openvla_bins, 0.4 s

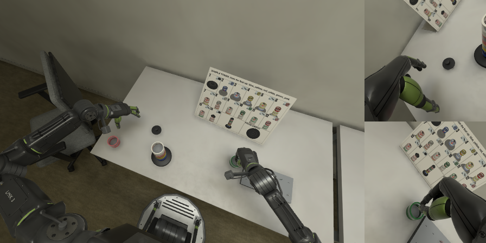R 252 178 749, 0 40 92, 5 -92 40, 0, tips 15 40 124, 17 51 125, 6 44 68, -10 40 60, -21 40 55. L -266 -5 802, 0 43 90, -79 56 -27, 94, tips 15 8 124, 24 -101 126, 7 -101 125, -10 -41 66, -21 -39 59. Base. Camera 877, 0 -44 -90

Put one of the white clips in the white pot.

56 105 109 135 105 84 0 128 128 128 128 128 128 128 128 125 128 129 126 128 128 126 128 128 128 128 128 128 250 128 128 128 128 128 128 128 128 128 128 128 128 128 128 128 128 128 128
